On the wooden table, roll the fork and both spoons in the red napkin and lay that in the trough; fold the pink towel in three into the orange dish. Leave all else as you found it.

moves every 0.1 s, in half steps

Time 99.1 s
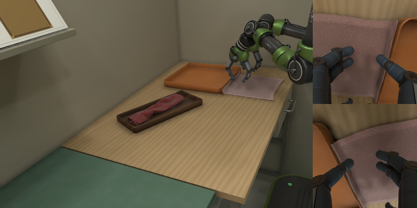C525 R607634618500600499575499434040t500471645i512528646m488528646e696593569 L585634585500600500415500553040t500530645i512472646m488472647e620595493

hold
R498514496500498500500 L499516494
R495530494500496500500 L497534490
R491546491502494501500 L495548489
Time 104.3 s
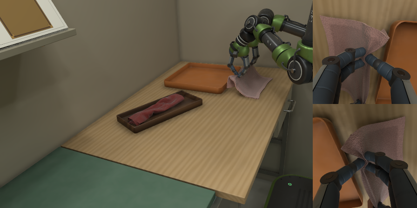C525 R605626616500600500575500434000t500491645i512507647m488507647e694594571 L584626583500600500415500553000t500509644i512493646m488494646e619595494

R490376507500508500500 L491376509
R478380516500508500500 L480380518
R456398535500508500500 L454398536
R433422553498508499500 L432424554
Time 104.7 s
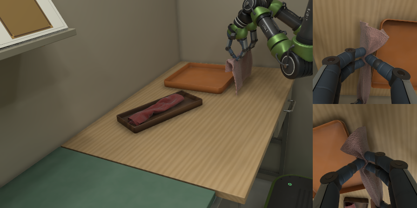C525 R602606619499600500572501431000t500491645i512507647m488507647e682595576 L581607586500600500415500553000t500509644i512493646m488494646e616593504

R414454569498508499500 L414454569
R405476577501508498500 L404476576
R401492579501506498500 L401492577
R404500576502506501500 L404500576
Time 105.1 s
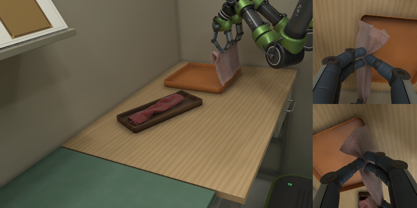C525 R586601631501600500569499428000t500491645i512507647m488507647e662594586 L566601599500600499415501553000t500509644i512493646m488494646e608587519

R412512568 L412512568
R425522557 L422524557
R436534548 L435536547
R443542538 L443544538
